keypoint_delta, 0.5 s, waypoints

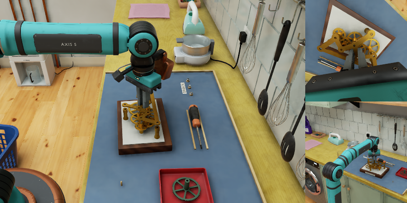R -26 577 751, 0 100 0, -73 0 68, 11. Camera 694, 0 61 80, 100 -1 0

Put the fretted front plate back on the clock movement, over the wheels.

R500511500497499502503499496
